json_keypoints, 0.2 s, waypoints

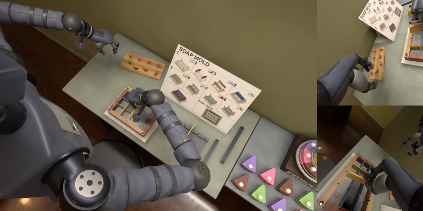R 371 13 132, 0 0 -100, -23 97 0, 0, tips 14 36 124, 24 50 126, 6 52 125, -10 42 56, -22 42 51. L 441 301 202, 0 0 -100, -87 50 0, 37, tips 15 -21 125, 23 -72 126, 6 -73 125, -10 -40 66, -21 -39 60. Base. Camera 200 -334 1054, 25 28 -93, 75 -66 1
{"right": {"points": [370.3, 12.8, 252.1, 372.8, 2.9, 132.2, 368.2, 22.4, 132.1], "thumb": [14.5, 36.4, 124.0], "index": [24.4, 49.8, 125.6], "middle": [6.2, 52.3, 124.5], "ring": [-9.8, 42.2, 56.2], "little": [-21.9, 41.5, 51.3]}, "left": {"points": [440.3, 301.0, 321.9, 416.3, 315.2, 201.8, 465.2, 286.9, 202.0], "thumb": [15.2, -20.8, 124.9], "index": [23.5, -72.1, 125.7], "middle": [6.2, -72.6, 125.4], "ring": [-9.5, -39.9, 66.2], "little": [-20.9, -39.4, 59.7]}, "base": [0.0, 0.0, 0.000]}

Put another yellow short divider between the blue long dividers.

{"right": {"points": [364.1, 24.2, 227.7, 366.6, 15.3, 107.7, 361.9, 34.7, 107.8], "thumb": [15.9, 47.0, 120.7], "index": [22.1, 43.9, 123.0], "middle": [5.8, 48.0, 122.4], "ring": [-10.0, 41.5, 56.3], "little": [-21.3, 40.8, 52.0]}, "left": {"points": [440.2, 300.3, 322.2, 415.9, 314.7, 202.1, 465.3, 286.1, 202.3], "thumb": [15.4, -21.0, 124.9], "index": [24.4, -72.8, 125.7], "middle": [7.1, -72.4, 125.4], "little": [-21.4, -40.3, 58.0]}, "base": [-0.7, 0.0, 0.000]}
